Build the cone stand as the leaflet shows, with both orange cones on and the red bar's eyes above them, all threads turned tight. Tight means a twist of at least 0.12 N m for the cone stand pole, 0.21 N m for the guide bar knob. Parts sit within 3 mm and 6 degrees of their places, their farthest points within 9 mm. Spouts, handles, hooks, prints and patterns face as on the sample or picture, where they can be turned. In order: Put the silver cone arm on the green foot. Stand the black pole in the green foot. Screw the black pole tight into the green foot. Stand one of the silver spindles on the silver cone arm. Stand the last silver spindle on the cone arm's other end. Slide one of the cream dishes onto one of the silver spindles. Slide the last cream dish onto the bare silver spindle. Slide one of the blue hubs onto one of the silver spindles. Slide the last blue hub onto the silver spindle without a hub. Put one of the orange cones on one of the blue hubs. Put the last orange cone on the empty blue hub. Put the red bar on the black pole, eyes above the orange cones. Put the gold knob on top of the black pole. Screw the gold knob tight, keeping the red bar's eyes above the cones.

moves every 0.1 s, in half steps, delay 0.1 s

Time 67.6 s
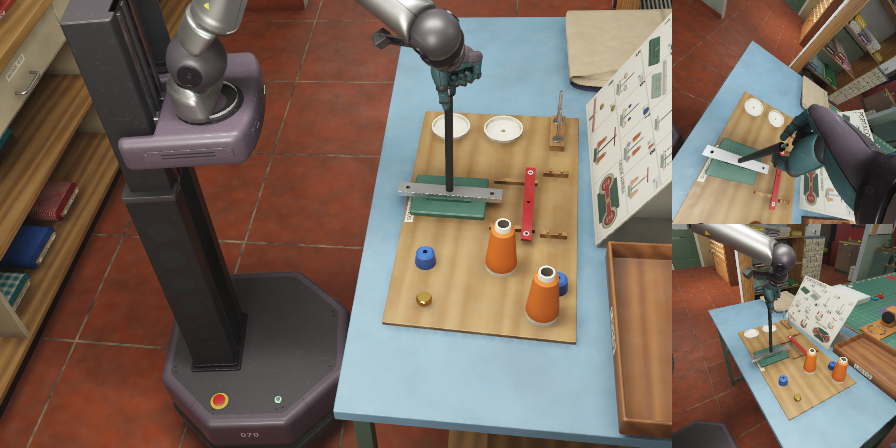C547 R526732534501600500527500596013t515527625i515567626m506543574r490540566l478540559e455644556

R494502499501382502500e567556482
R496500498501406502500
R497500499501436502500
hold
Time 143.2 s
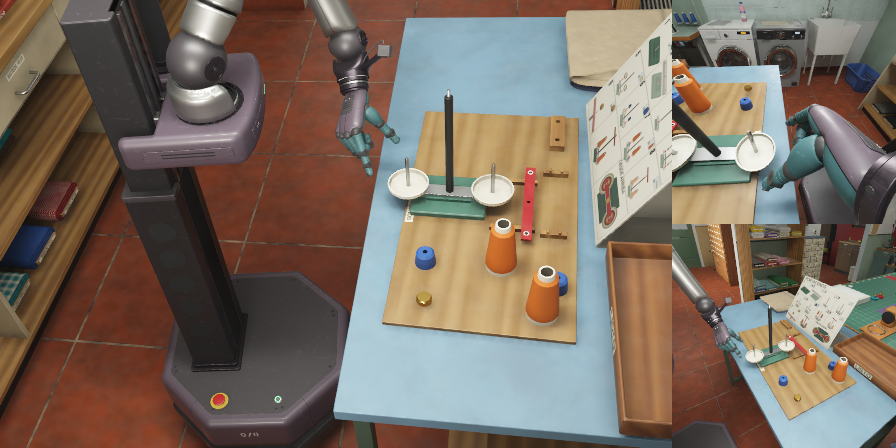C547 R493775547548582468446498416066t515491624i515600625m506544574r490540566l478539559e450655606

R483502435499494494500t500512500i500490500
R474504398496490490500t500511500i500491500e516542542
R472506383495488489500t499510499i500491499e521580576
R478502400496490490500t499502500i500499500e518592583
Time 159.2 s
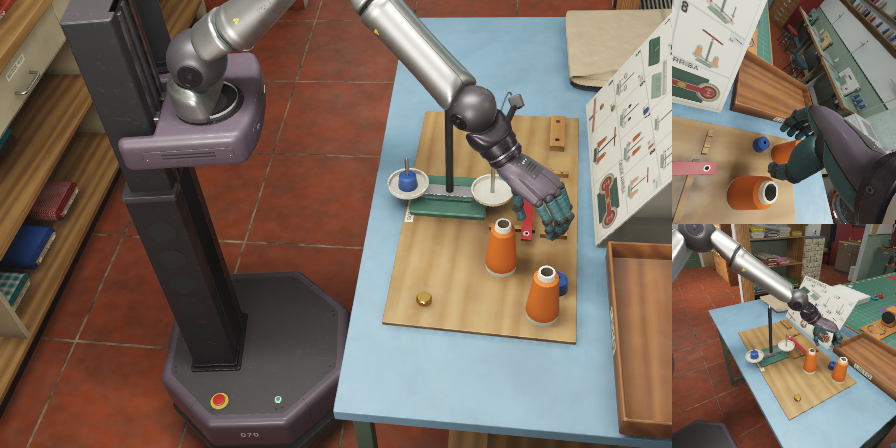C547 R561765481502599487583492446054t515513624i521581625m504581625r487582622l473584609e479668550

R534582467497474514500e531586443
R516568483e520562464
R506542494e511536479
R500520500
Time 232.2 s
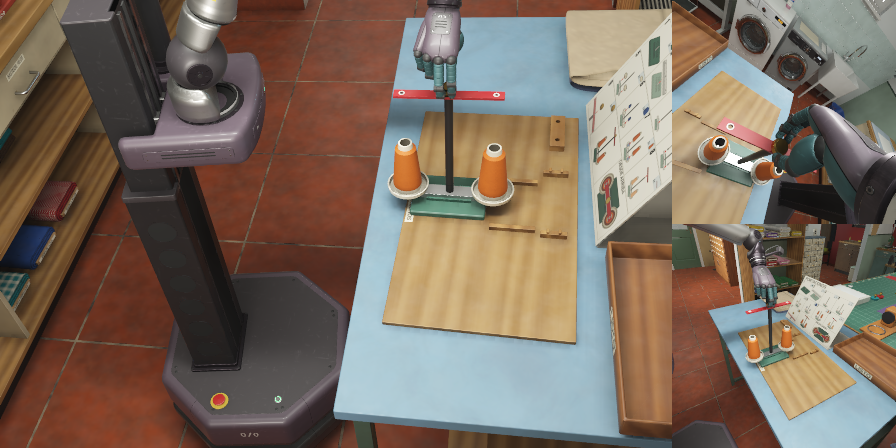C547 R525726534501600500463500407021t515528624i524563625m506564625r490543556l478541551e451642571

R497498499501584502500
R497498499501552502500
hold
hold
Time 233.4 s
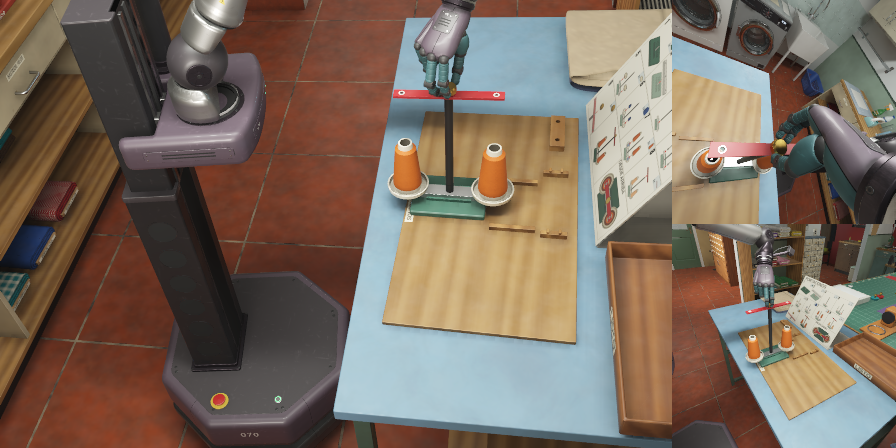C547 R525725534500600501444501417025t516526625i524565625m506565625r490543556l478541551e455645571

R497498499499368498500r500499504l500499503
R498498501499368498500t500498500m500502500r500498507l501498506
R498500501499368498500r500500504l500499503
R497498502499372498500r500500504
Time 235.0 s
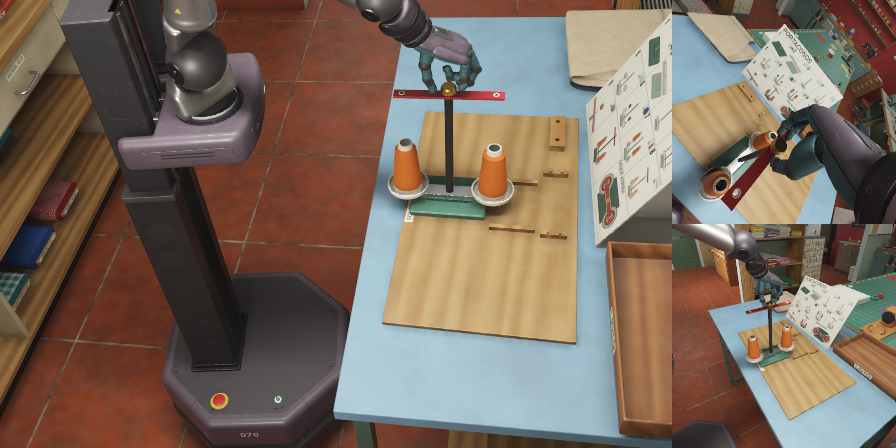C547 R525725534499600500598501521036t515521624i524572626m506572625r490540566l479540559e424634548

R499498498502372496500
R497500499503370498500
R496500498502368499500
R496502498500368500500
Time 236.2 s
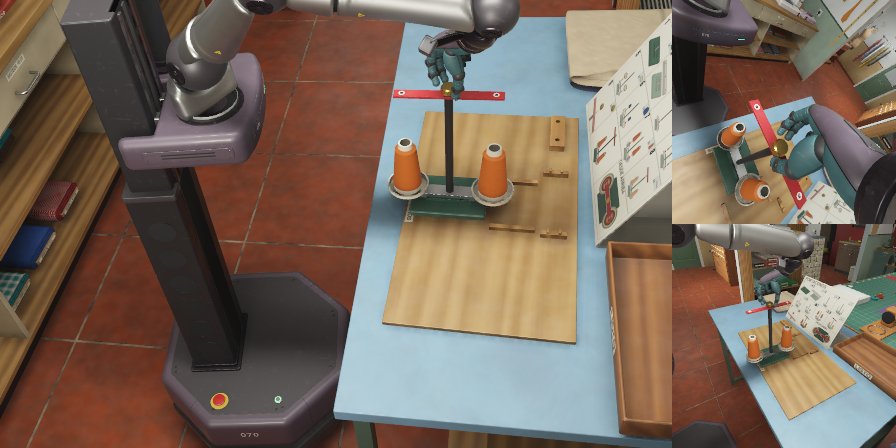C547 R525726534500600501456499590036t515521624i524572626m506572625r490540566l479540559e455657520

hold
Rt500506500i500494500m500495500
R498500501
Ri499494500
R498500501498502501500t500505500i499494500m500495500
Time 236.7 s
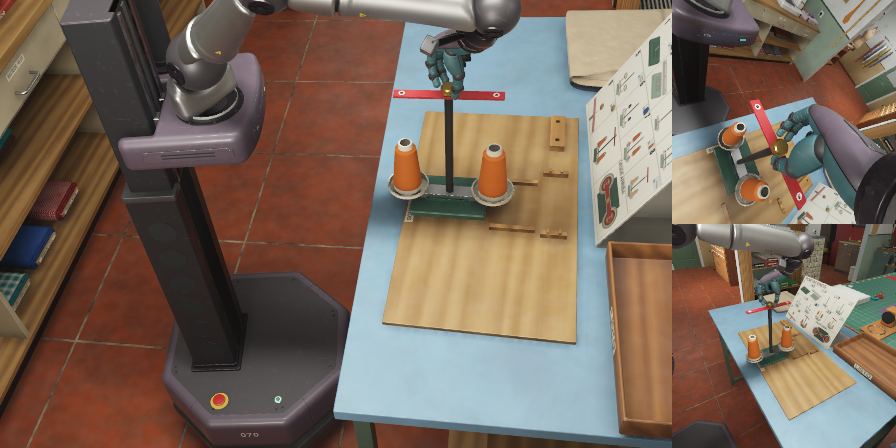C547 R525726534500600501456499590028t515525625i524568626m506568625r490540566l479540559e455657520

R498500501498520501500t499500500i500494500
R498500501498542501500t500499500i500497500m500495500
R498500501499576498500t500505499i500498499m500499499
R498500501499604498500t501512497i499496498m500498498r500500498l500500498
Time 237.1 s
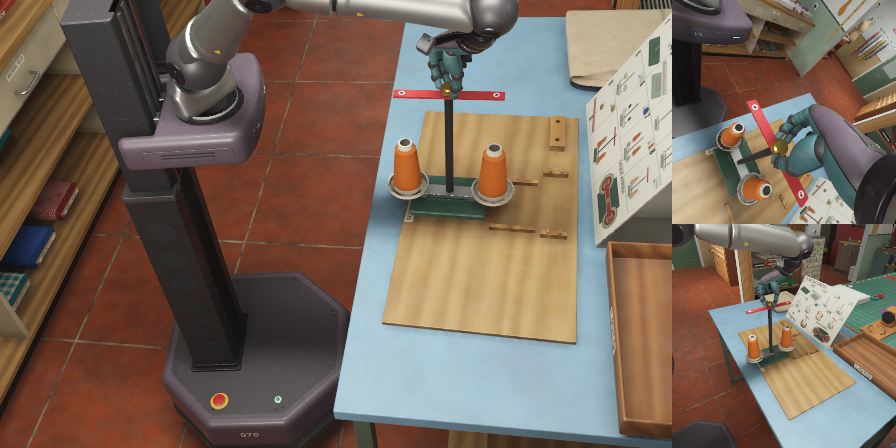C547 R525726534499600500465500594024t515526625i524563626m506565626r490540566l479540559e454656520

R497498499499622498500t502517496i499494498m500496498r500500497
R497498499502628499500t502514496l501500497
R498496501502630499500t503511498i499495499m500496499r500500497
R498498501502632499500t503512497i499494498m500495498r500500497l501501498
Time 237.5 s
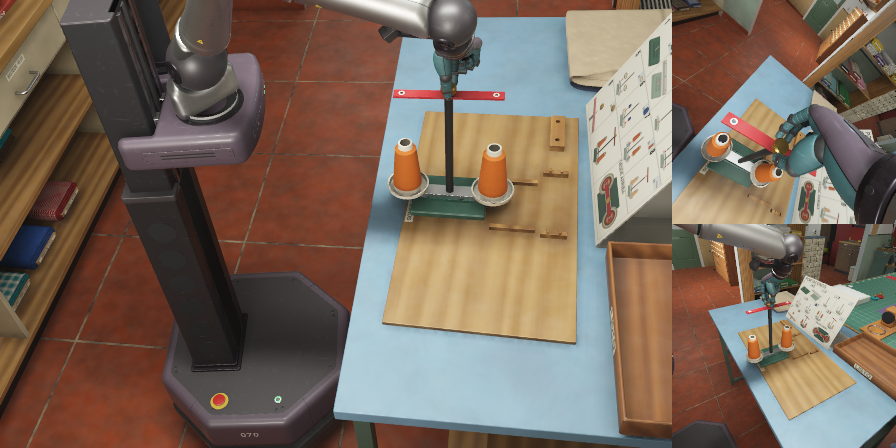C547 R525726534499600499527501596021t514528624i524564625m506565625r490540564l479540557e440646525

R498498501499632498500t503513497i498492498m500494498l500500498
R497498499499630498500t503514496r500500497l500500498
R497498499499618498500l500500498
R497498499499604498500r500501497l500501498
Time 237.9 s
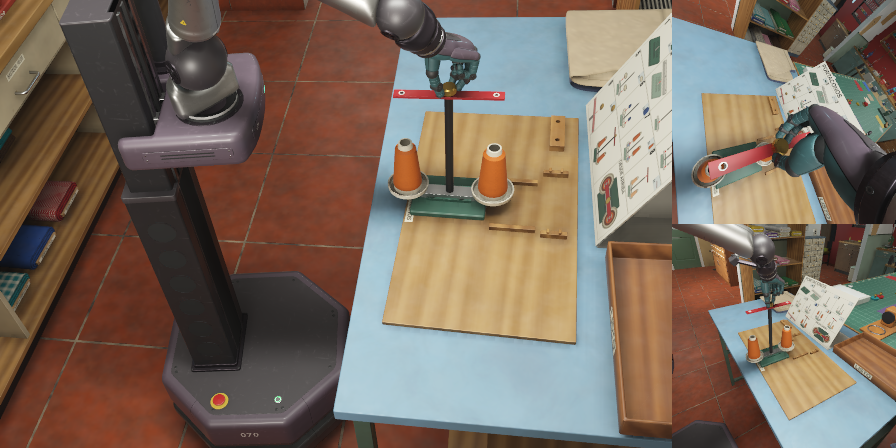C547 R525726534499600500586501550021t515528624i524563626m506565625r490540561l479540555e428636540

R497498499499592498500r500501497l500501498
R497498499499582498500
R497498499499576498500t502512497m500495498r500501498l500501498
R498498501499572498500t502513496
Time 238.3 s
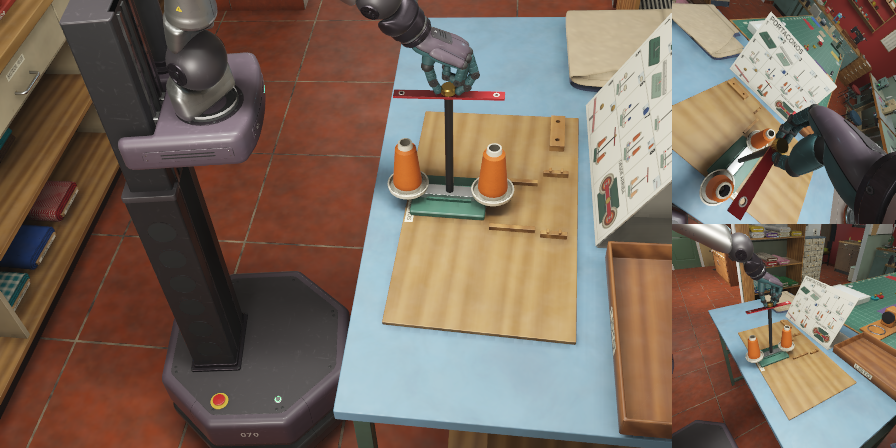C547 R525726534499600500600501496021t516529624i524564626m506565625r490541557l478541552e423633553

R498498501500572500500r500501499
R497498499500576500500m499494498r499502499
R497498499500578500500
R497496499497584499500i499491497
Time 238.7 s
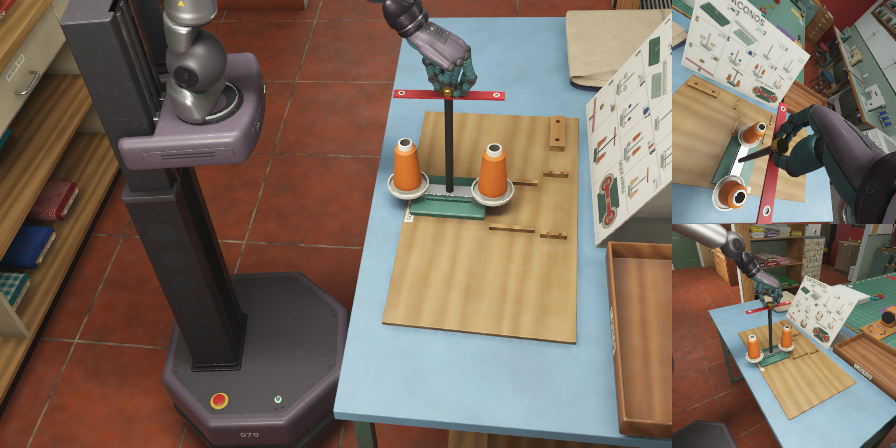C547 R525726534499600501590501456021t515529624i524564626m506565625r490542556l478542551e423632559

R499498498497598499500
R498496497497614499500
R498496497498626501500
R497496499498632501500
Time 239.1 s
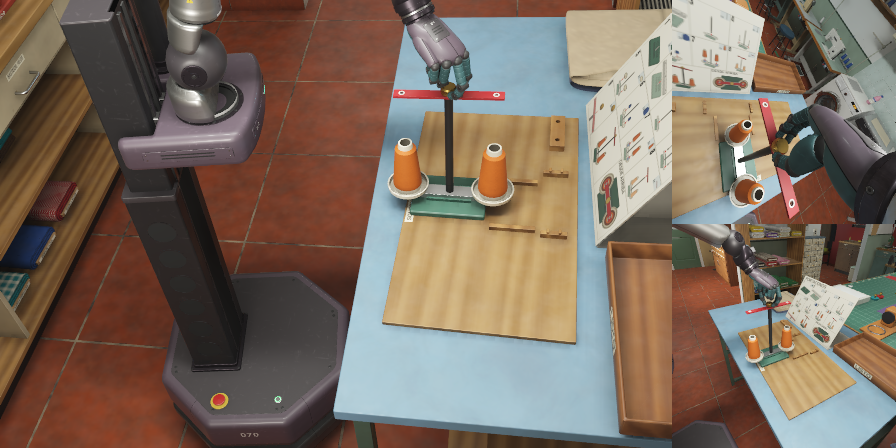C547 R525726534500600501546501411021t515528624i524564625m506564625r490543556l478542551e433635565

R497496499498632501500t502513497i498493498m500496498e606542523
R497496499499632498500t502514496i498492498
R497496499500632500500m500495498
R497496499500628500500
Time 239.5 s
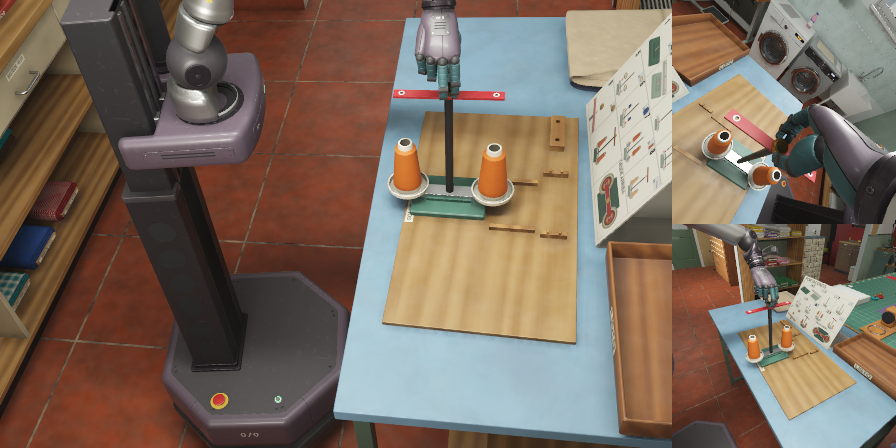C547 R526726534500600500482500402021t515528624i524564626m506564625r490543556l478542551e446640568

R497498499501610502500
R496498500501584502500
R494496499501552502500
Rt502509498i499494498m501497499
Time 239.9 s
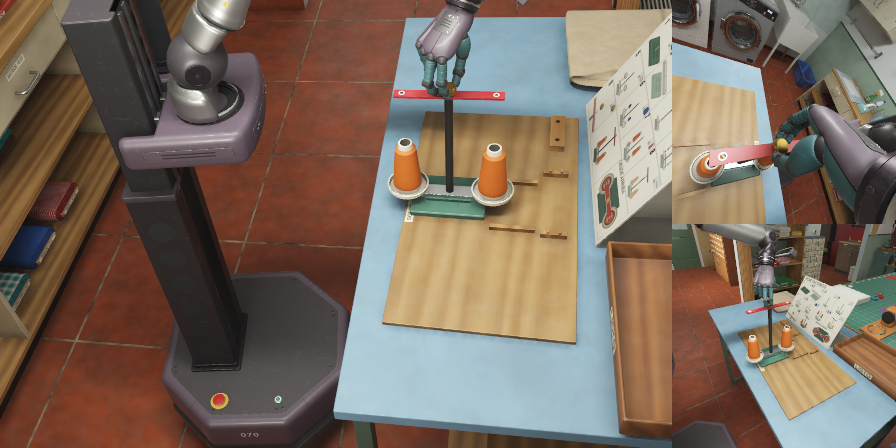C547 R526726534500600499425500433021t515528624i524564626m506564625r490543556l478542551e461648569

hold
R497496499502502499500t501511497i499493498
Rt501514497m500496499
Rt501515496i498492497m499496498
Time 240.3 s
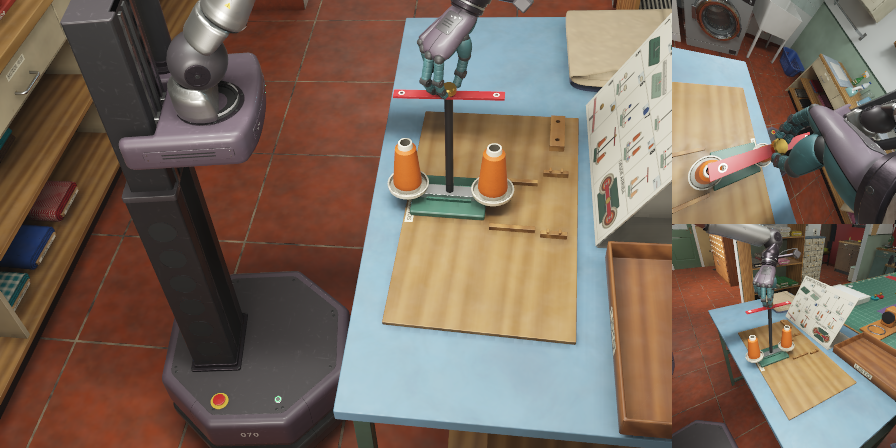C547 R525726534500600500418500442022t516528624i524563626m507564625r490543556l478542551e463650568

R497496499500490500500t501507498i499496499m500498499
R496494498500470500500t500499500i500499500m501500500
R496492498499440498500t500497500i500502500m501502500
R496488498501410497500t500496500i500504500m500504500
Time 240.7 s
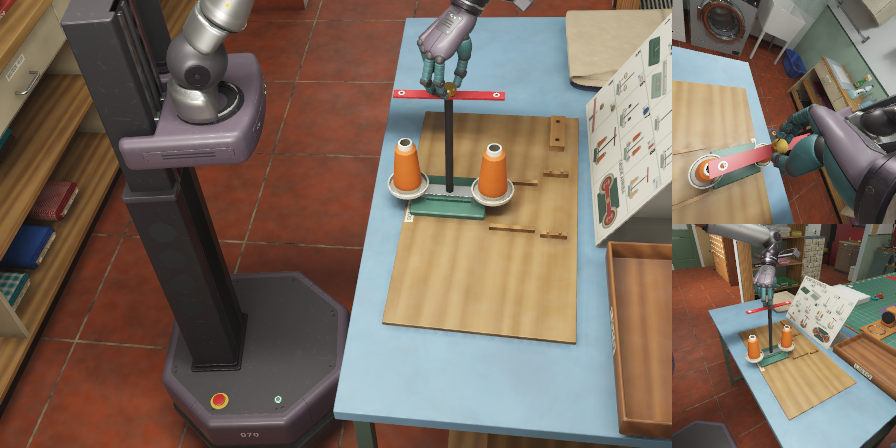C547 R525726534499600500422500438023t516527624i524564626m507564625r490543556l478542551e462649569

R497490499499386498500t500494500i500509500m500507500r500499502l500499501
R497494499500374500500t499495500i500507500r501497503l501497503
R497498499500370500500t499498500i500504500r500499505l500499504
R497498499500368500500m499501500r500499504l501499503
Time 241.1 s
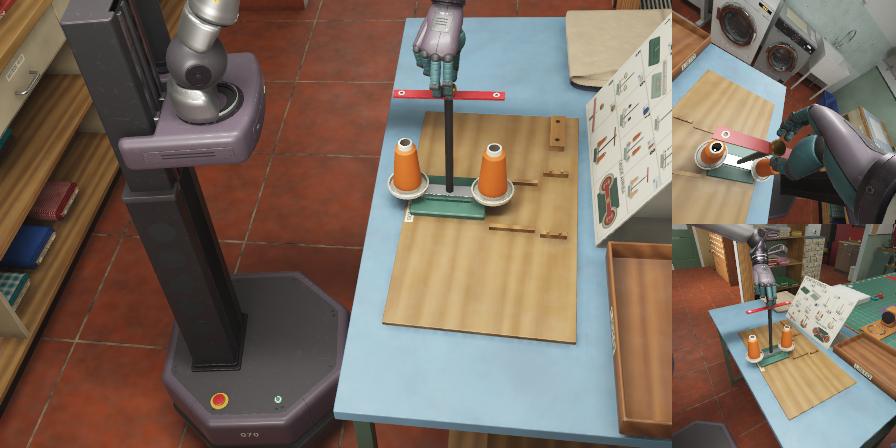C547 R525725534500600500478500402036t516521625i524572626m507571625r490541558l478540553e444639568

R497498499499368498500r500501505l500501504
R498498501499368498500t500501500r500499505l501499505
R498498501499378498500
R497498499499392498500r500499503
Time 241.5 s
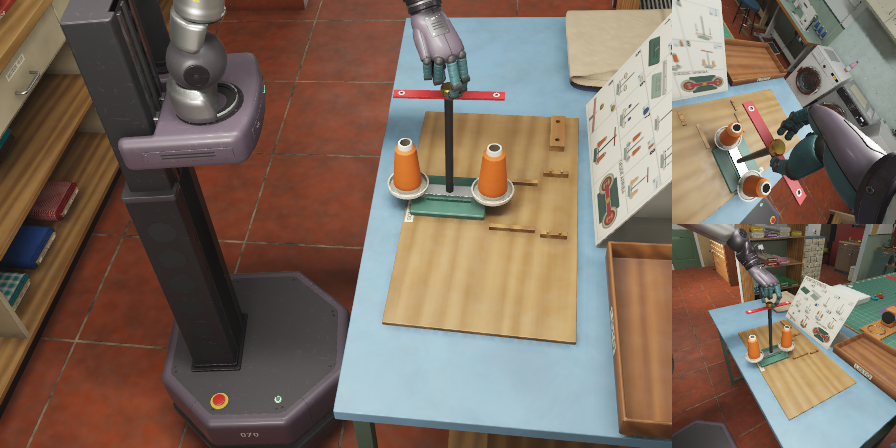C547 R525725534500600501544501410036t515521625i524572626m506572625r490541563l478540557e431634565

R497498499499406498500
R498498497501416497500e469496470
R498498497501422497500
R499498494501426497500
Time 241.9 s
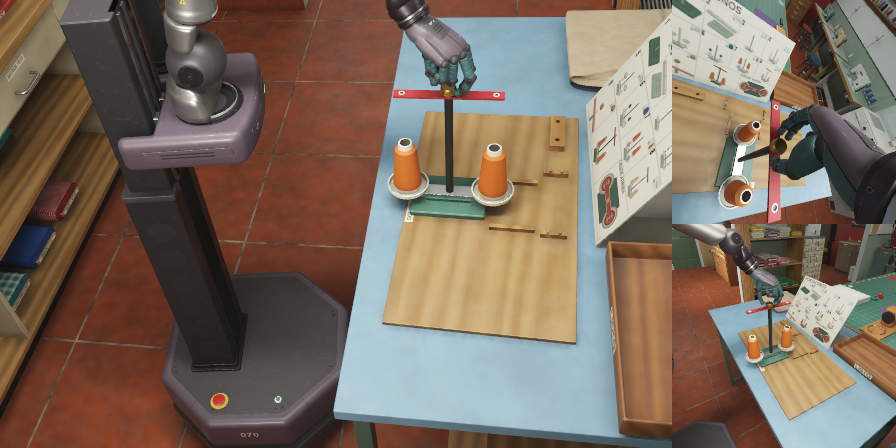C547 R525725535499600500586501450036t515522625i524572626m506572625r490540566l479539559e423632560

R500498496501428497500e495502458
R501498497499426498500
R499498498499420498500
R499496498501414497500
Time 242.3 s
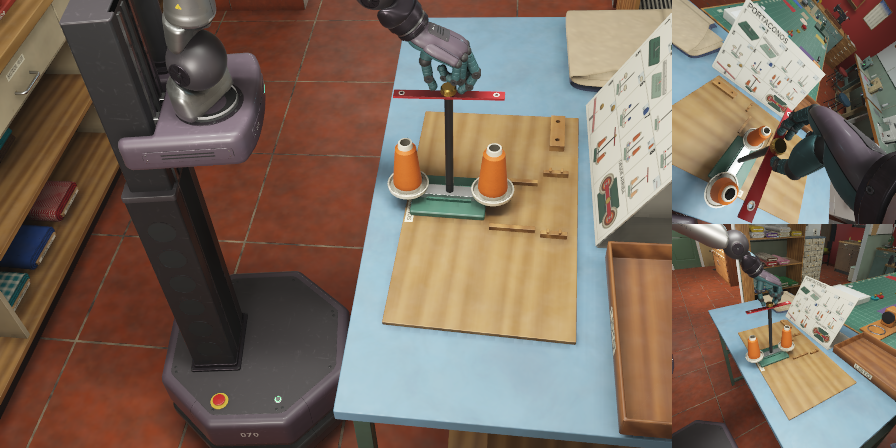C547 R525725534499600500599501489036t515522625i524572626m506572625r490540566l479539559e422633554

R500496500501404497500
R500496500501388497500
R498498501501376497500
R497498499502370499500
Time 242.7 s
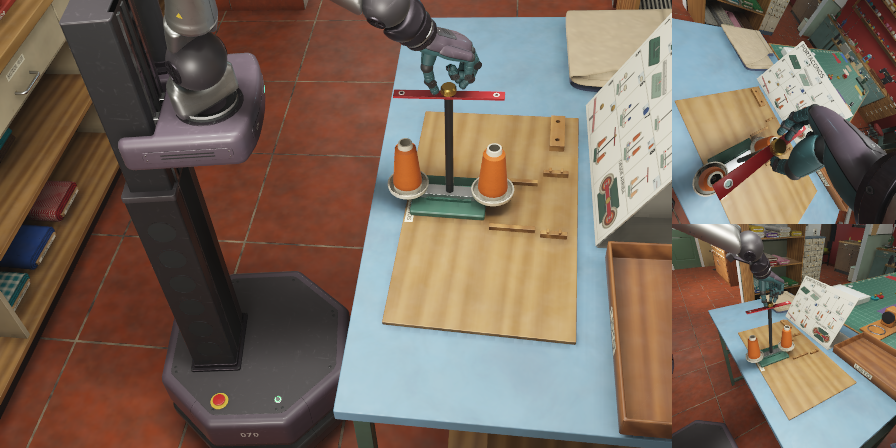C547 R525725534499600499591501542036t515522625i524572626m506572625r490540566l479539559e426635542

R496498498502368499500e573564394
R496500498500368500500
R496502498500368500500
R496506498498368501500
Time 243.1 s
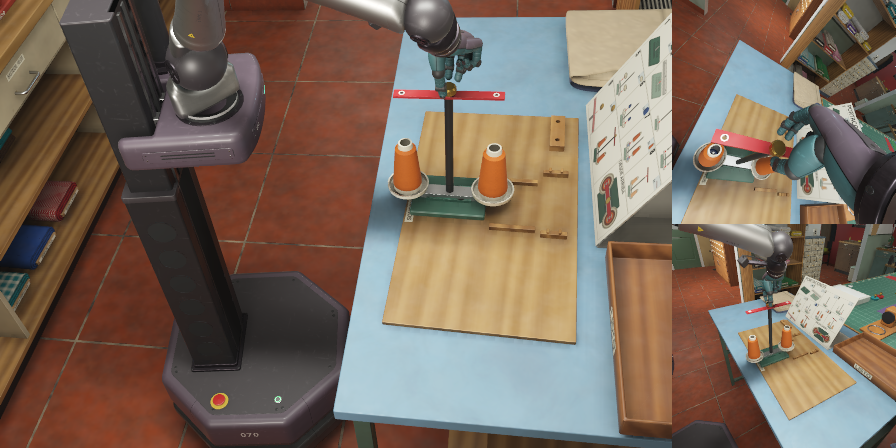C547 R525724534501600500537500593036t515522625i524572626m506572625r490540566l479539559e437644525

R497508499498382501500
R497508499499406503500
R497506499499436503500
hold
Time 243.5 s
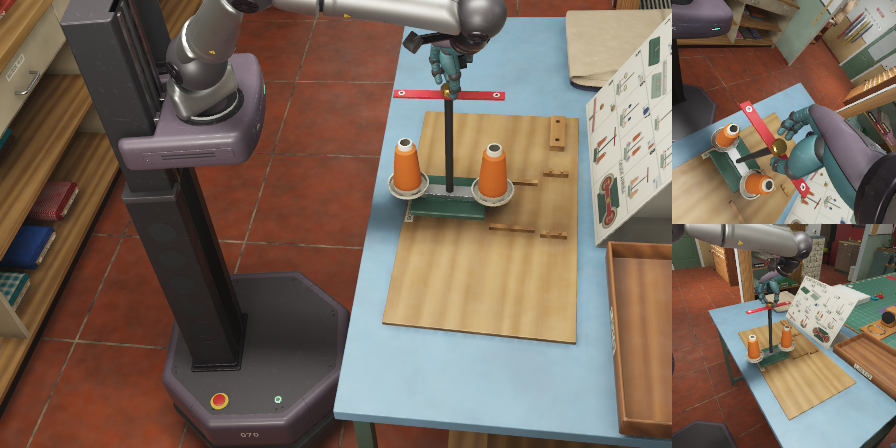C547 R525725534501600500470500595036t515522625i524572626m506572625r490540566l479539559e451656518

hold
hold
hold
R499500503t500505500i500494500m500495500
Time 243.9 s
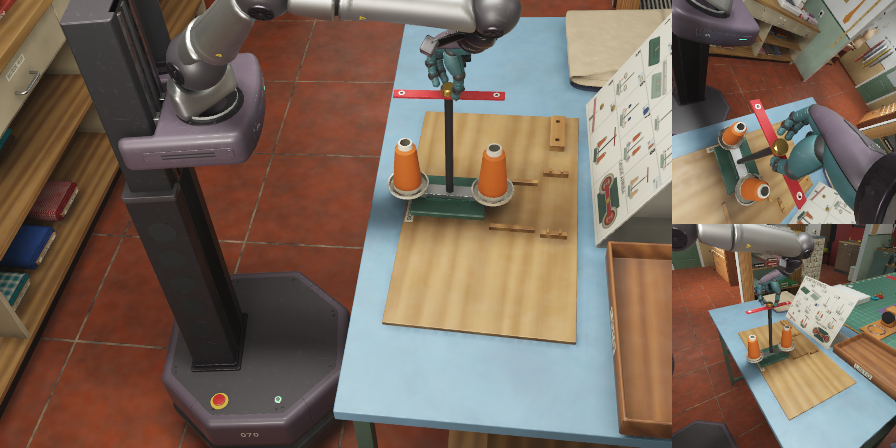C547 R525726534500600500456500590036t515522625i524572626m506572625r490540566l479539559e455658518

hold
R498500504t500505500i500493500
R498500504498502501500t500505500i500493500m500495500
R498500504498520501500t500502500i500494500
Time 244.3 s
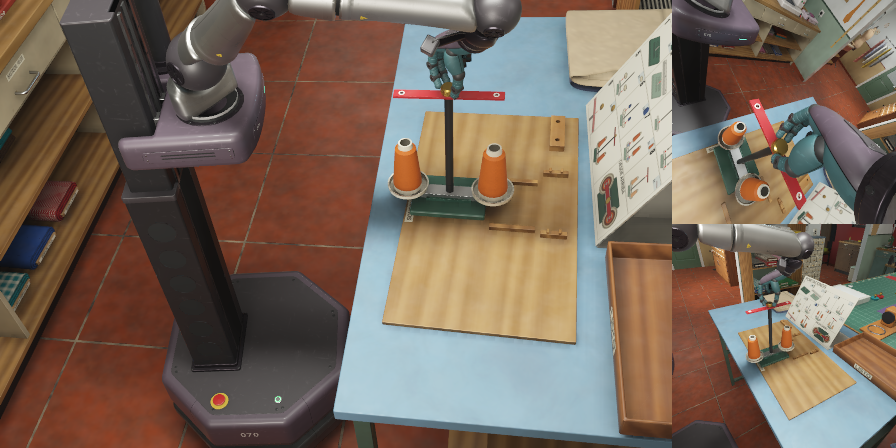C547 R525726534500600500456500590025t515526625i524566626m506567625r490540566l479539559e455659519

R498500501499542498500t500500499m500495500
R498500501499576498500t500500499i499499499m500495500
R497500499499602498500t500505499i499496499m500499500
R497498499500622500500t501511498i499493498m500498498r500500498l500500499
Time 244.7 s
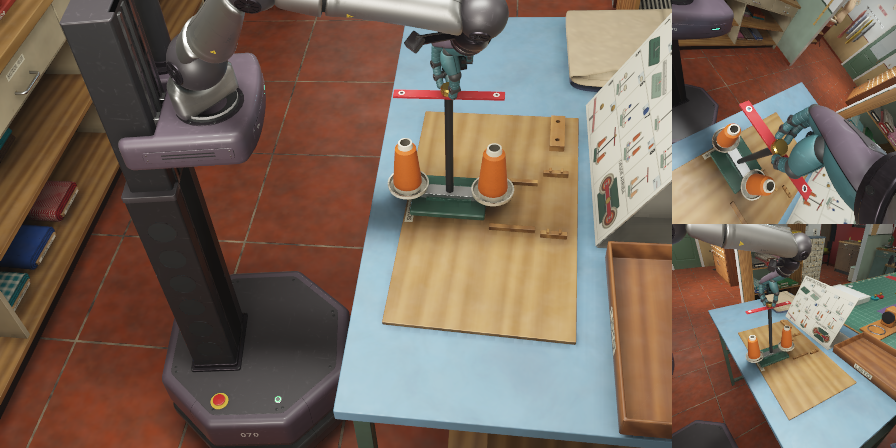C547 R525726534500600499482501598023t515525624i524563626m506563626r490540566l479539559e451655519

R497498499502630499500t502517496i499491497m500496497r500500497l501500497
R497498499502632499500t503517496i498490497m500494497
R497498499501632497500r500500497
R497498499499632498500t504516496r500500497l501500497
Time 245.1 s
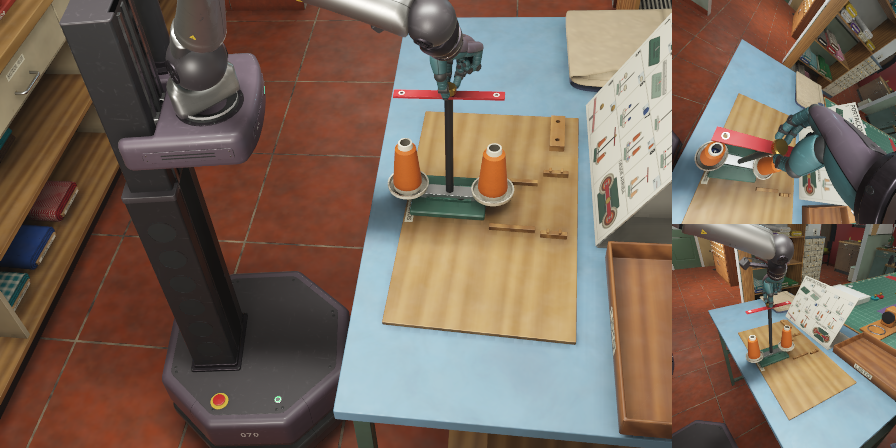C547 R526726534499600499553501585021t513527624i524562626m506563625r490540563l479539557e436644526

R496498500499630498500t505516496
R496498500501618497500r500500497
R496498500501606497500r500500497l500500498
R496498500499594498500
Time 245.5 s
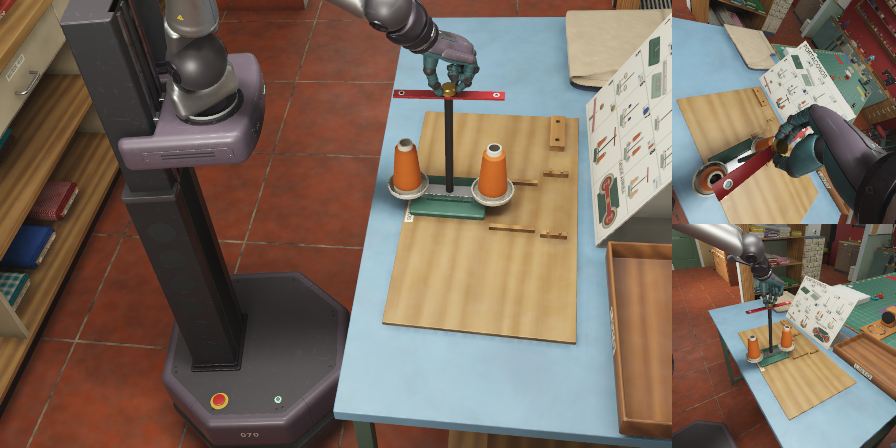C547 R526726534499600500596501529021t514528624i524562626m506563625r490540560l480539554e426635543

R497498502499584498500
R497498502499576498500r500501498l500501499
R497498502499572498500
R497498502499572498500
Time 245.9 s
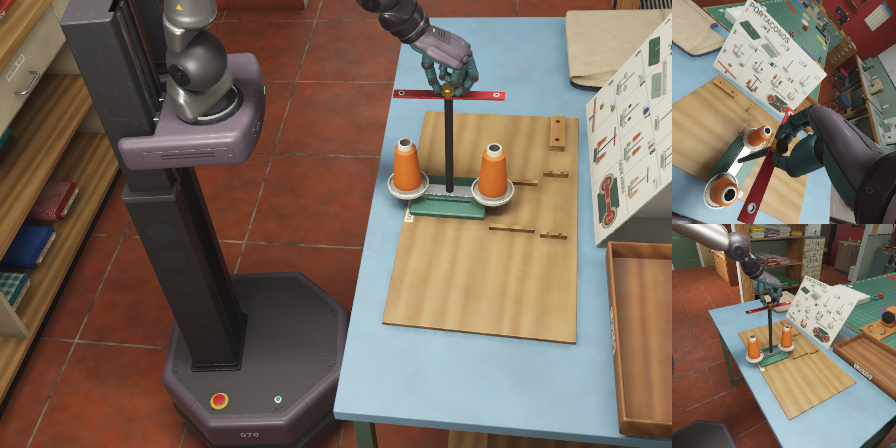C547 R525726534499600500597501475021t514528624i524563626m506564625r491540557l479540552e422632556

R497498502499576498500t505515496r499501499l500501499
R497498502499578498500
R498498501497582499500
R498498501498596501500t505514496i498488496m500493497r500502499l500501499
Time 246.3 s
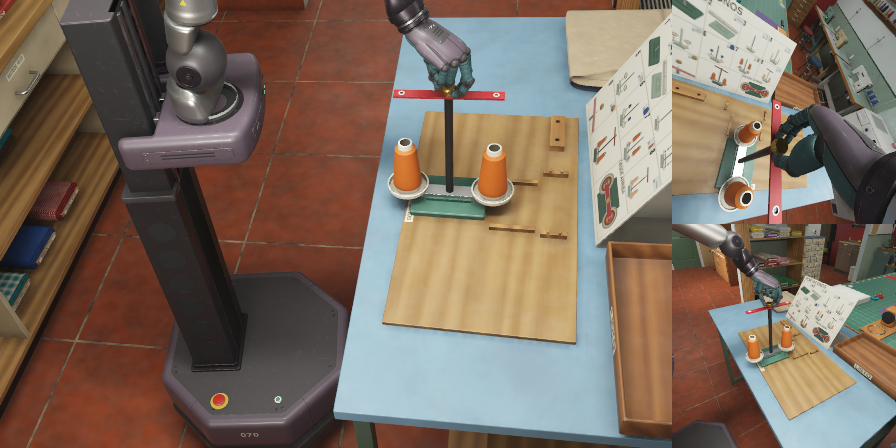C547 R525726534500600501581500441021t515529624i524563626m506564625r490541557l478541551e424632560

R498498501498614501500
R498498501497626499500
R498498501496630500500
R498498501496632500500
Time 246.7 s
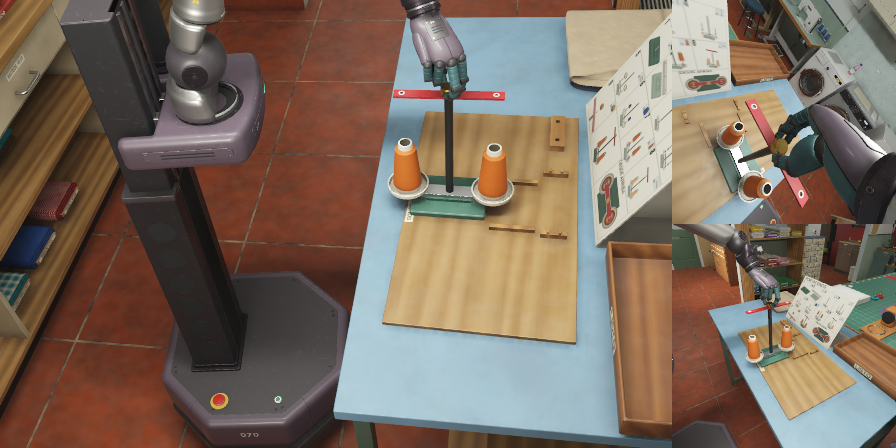C547 R525726534501600501529501404021t515528624i525563626m506563625r490543556l478542551e433634564

R498496501498632501500
R499496503498632501500e611556511
R498498501499630503500
R498498501499610503500
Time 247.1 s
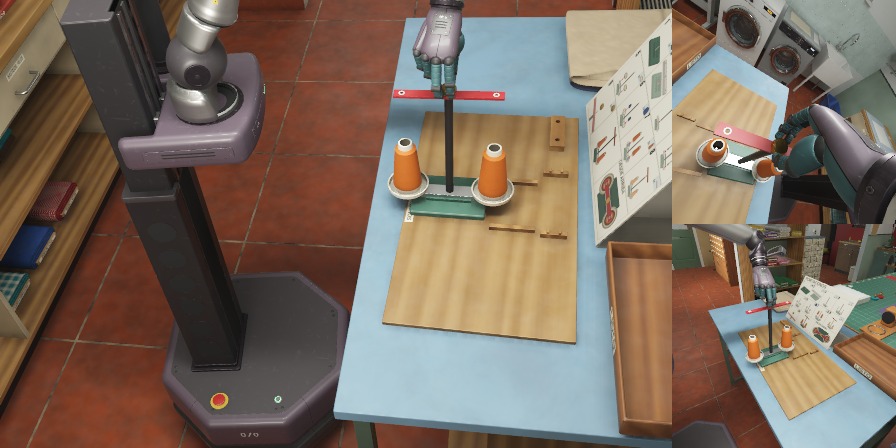C547 R525726534501600500455500411021t515528624i525563626m506563625r490543556l478542551e450642568

R498496501501584502500
R498496501500552500500
hold
hold
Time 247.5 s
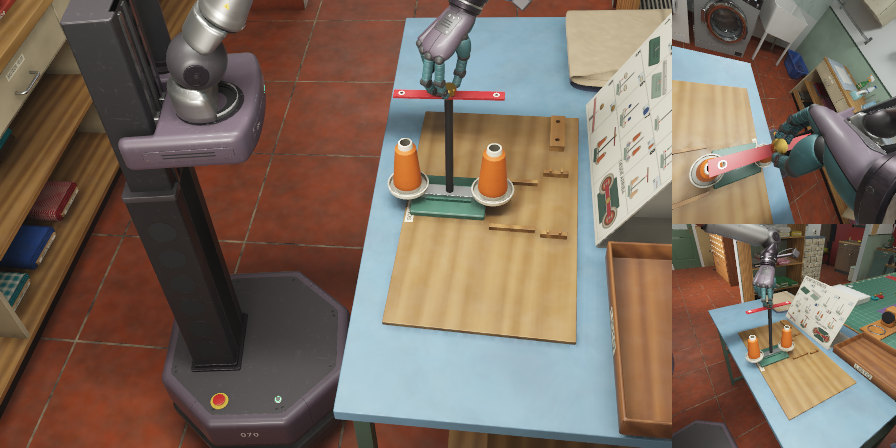C547 R525726534500600500420500440021t516528624i525563626m506563625r490543556l478542551e462649567

Rt503513497i498490497m500495498
Rt503510498i498491498m500496499
hold
R497496499500490500500t501505499i499495499m500498499
R497494499500470500500t500500499i500500499m500500499
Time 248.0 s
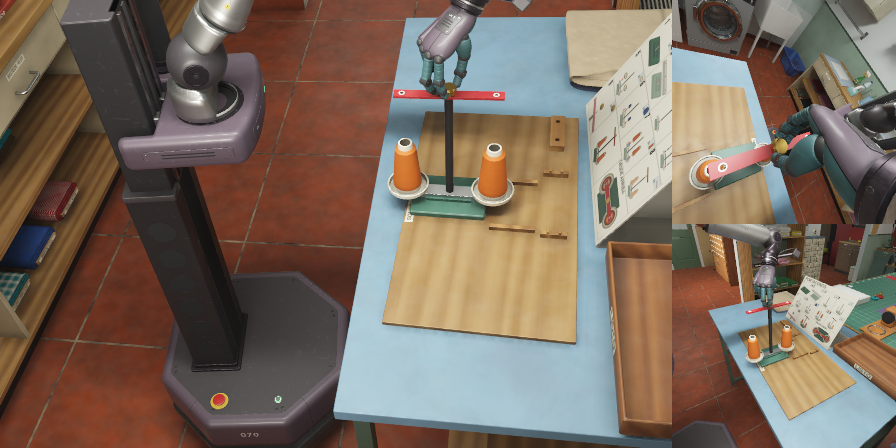C547 R525726534500600499419500441021t516527624i525563626m506564625r490543556l478542551e462649567

R499492498500442500500t500498500i500502500m500502500
R499490498501410502500t500496500i500504500m500504500
R497490499501386502500t500493500i500509499m500507500r500499502l500499501
R496492498501374502500t499496500i499508499m500507500r500497503l501498505
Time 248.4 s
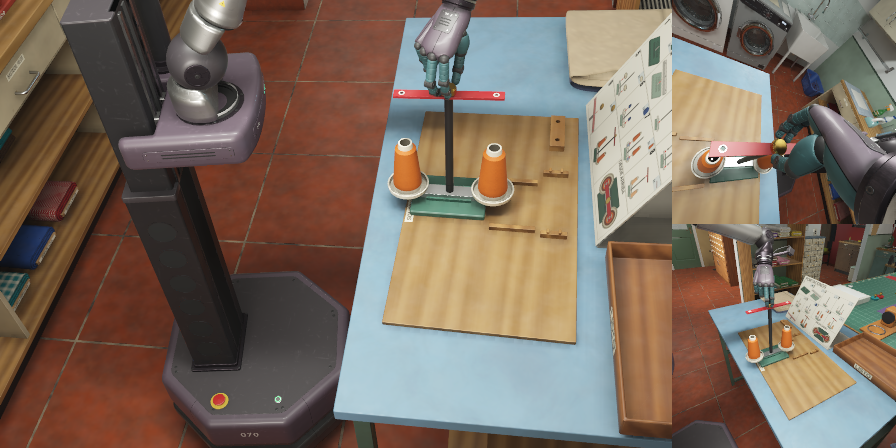C547 R526725534500600500445500417027t516525624i525567626m506567625r490543556l478542551e457646568

R497496499500370500500i499504499m500504500r500498506l500499504
R496498498500370500500r500499504l501498504
R497500499499368498500l500499504
R497500499501368497500r500501504l501499504
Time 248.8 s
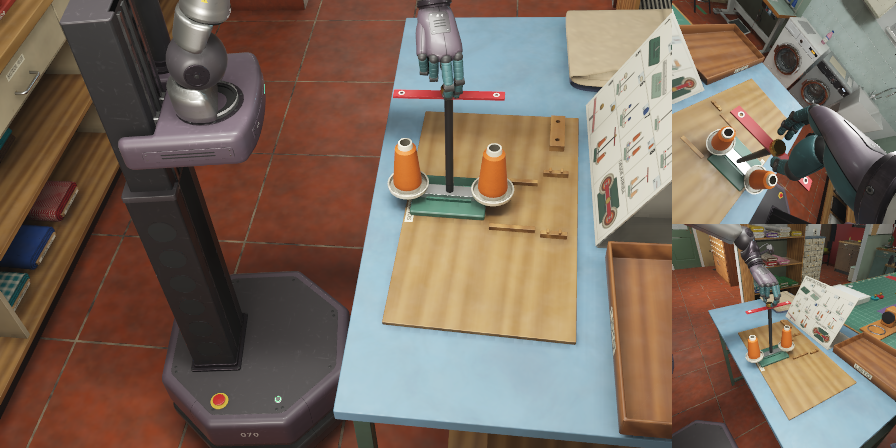C547 R526725534499600501526501403036t515521624i524572625m506572625r490540561l478539556e436635565

R497498499501378497500
R497498499501394497500r500500502
R496498498499406498500r500500502l500500501
R498498497499416498500r500499501e469496470
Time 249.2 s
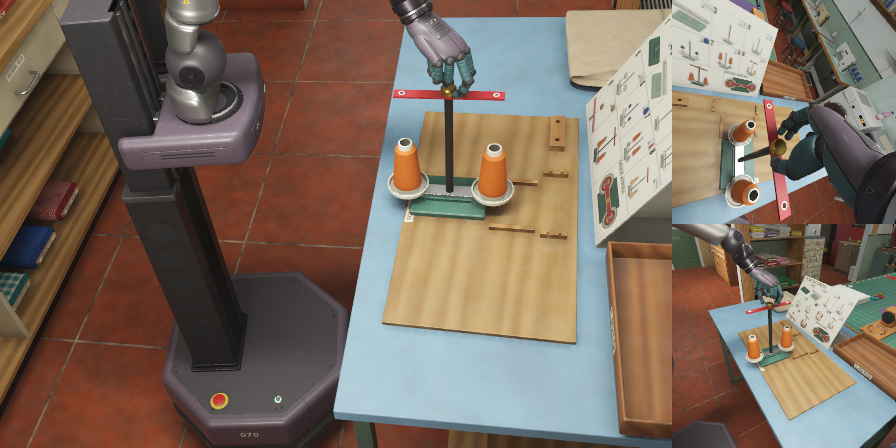C547 R525725535499600501576501435036t515521624i524572625m506572625r490541565l479539559e426633562

R498496497501422497500
R497498495501426497500
R498498497501426497500
R498498497500422500500
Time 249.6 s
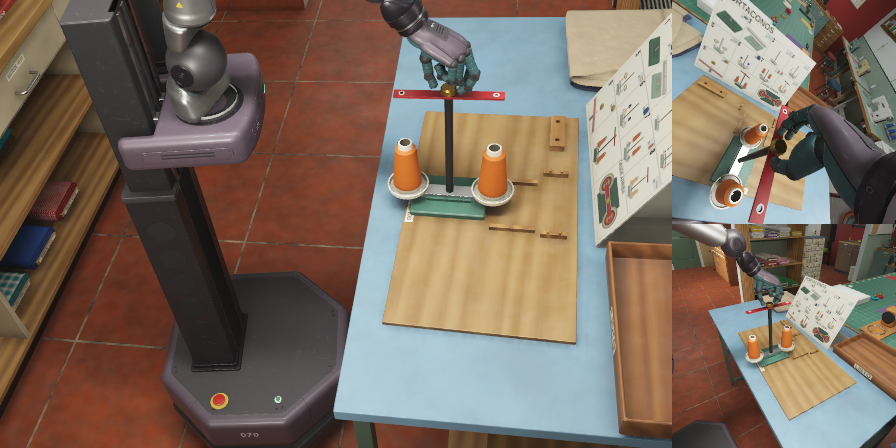C547 R525725534499600500598501480036t515521624i524572625m506572625r490540566l478539560e422632555

R501498497500416500500
R500496500501410497500
R500496500502398496500
R500496500503386498500
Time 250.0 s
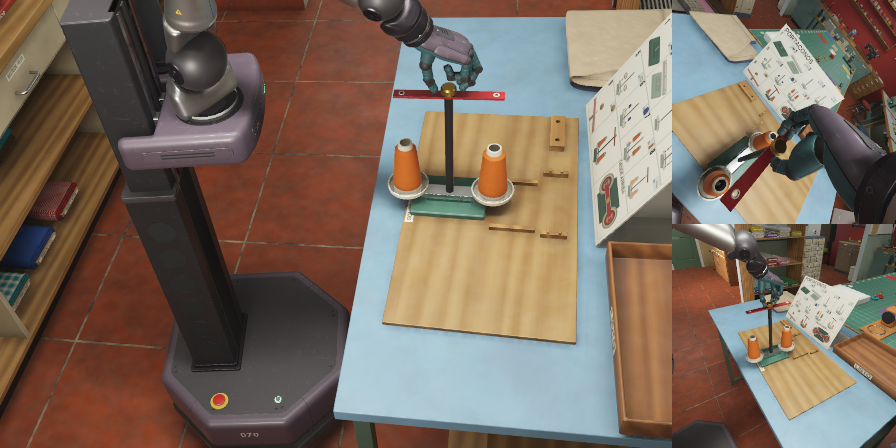C547 R525725534499600500595501530036t515521624i524572625m506572625r490540566l478539560e425634545

R499498498502374499500e554546389
R499498498502370499500r500500501
R496500498502368499500
R496500498502368499500
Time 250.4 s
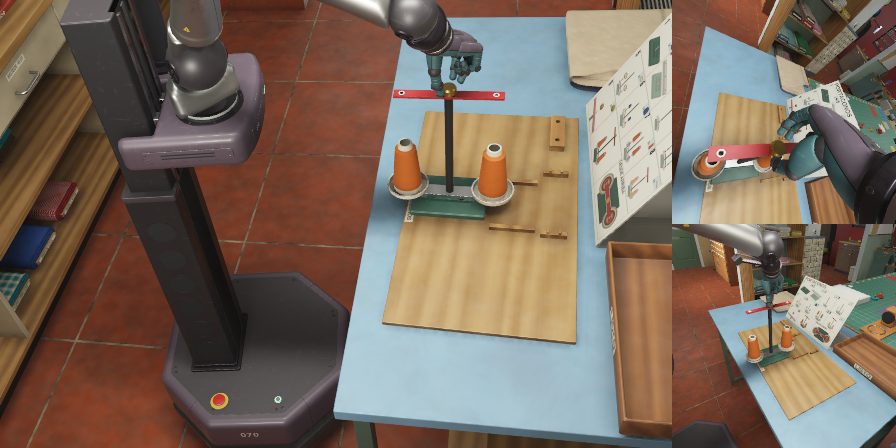C547 R526724534499600500559501581036t515521624i524572625m506572625r490540566l478539560e431640532

R496504498502368499500
R497506499500370500500
R497508499499388503500
R496506500499410503500
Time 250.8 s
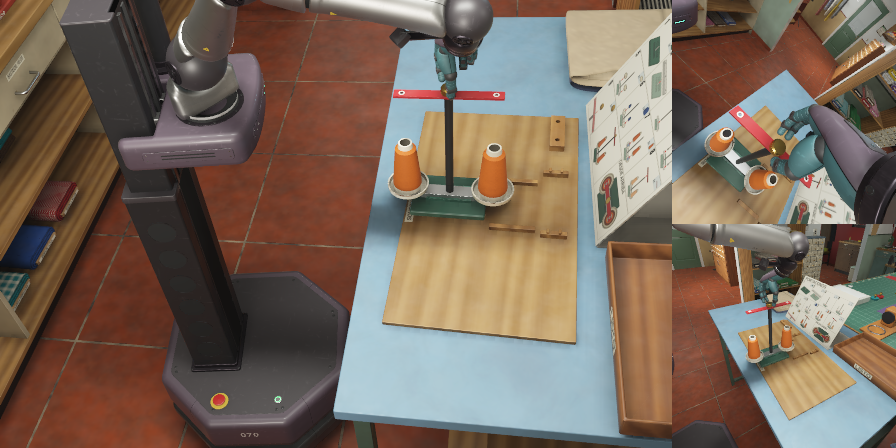C547 R526725534501600500487500599036t515521624i524572625m506572625r490540566l478539560e446652519

R496504500499442503500
hold
hold
R498500501
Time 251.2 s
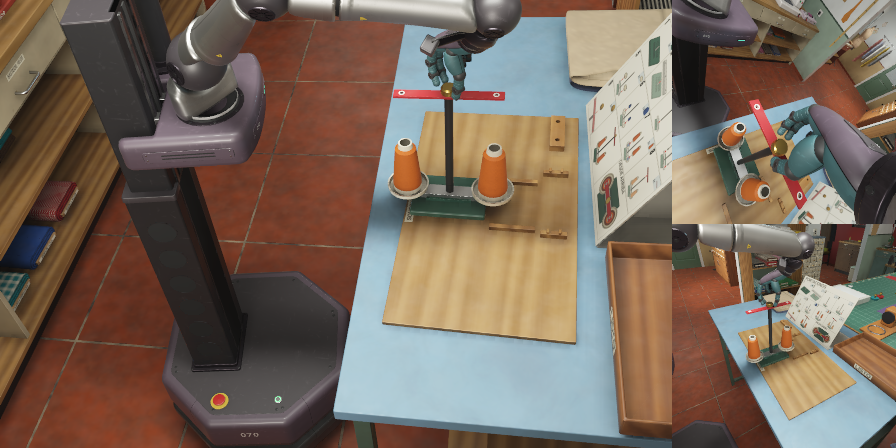C547 R525726534500600501456499590036t515521624i524572625m506572625r490540566l478539560e455659518

hold
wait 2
R497500502499500498500t500503500i500497500m500497500
Rt500505500i500495500m500495500
hold
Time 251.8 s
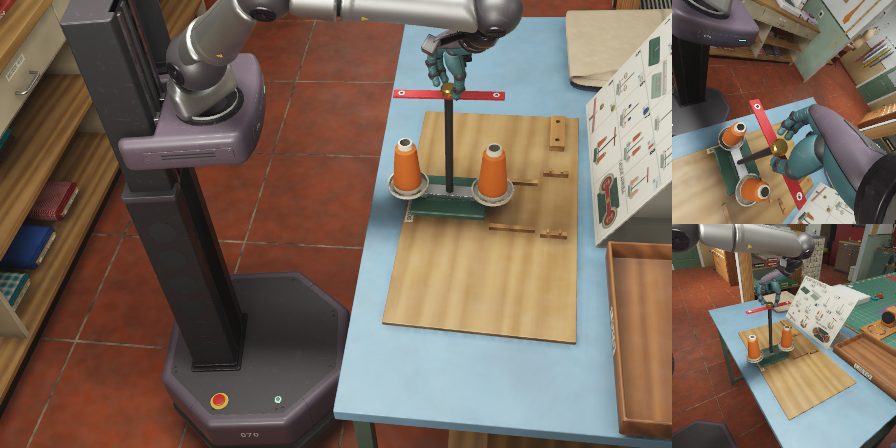C547 R525726534500600500456500590033t515523624i524571625m506571625r490540566l478539560e455659518

R498500501499502498500t500504500i500495500m500495500
R498500501499520498500t500504500i500495500m500495500
R498500501499542498500t500499500i500495500
R497498502500576500500i500495500m500495500
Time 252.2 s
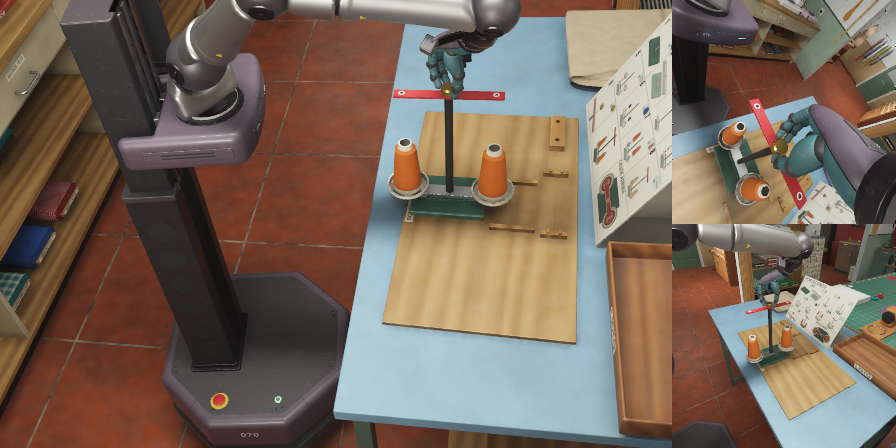C547 R525726534500600499461501592024t515526625i524565625m506565625r490540566l478539560e453657518

R496498500502604499500t500505499i499499500m500499500r500500499
R497498499502622499500t501512497i499498499m500497498r500500497l500501498
R499498498502628499500t502518495i499496498m500495497l501500497
R498498501502632499500t503516496r500500497l501501497
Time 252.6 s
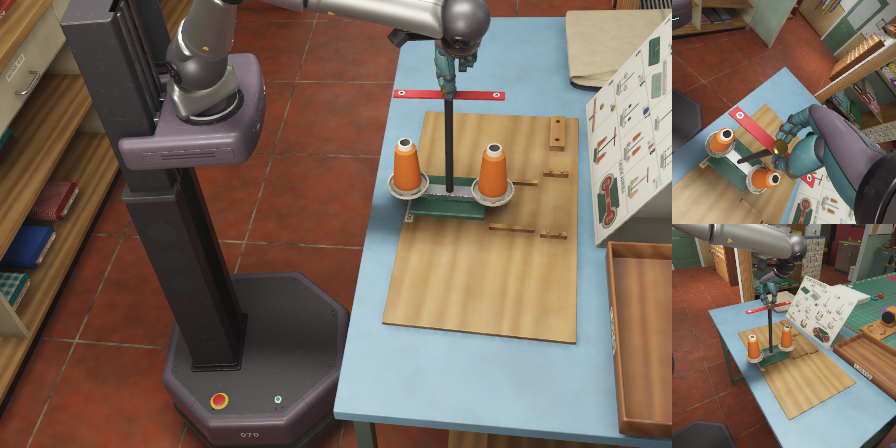C547 R525726534500600499509501600023t514526624i524564626m506564626r490540565l478539559e443650521

R498498501501632497500i499494498m499493497r500500497l501501497
R498498501499632498500r500500497
R497498499499630498500r500500497l500500498
R497498499501618497500r500500497l500500498
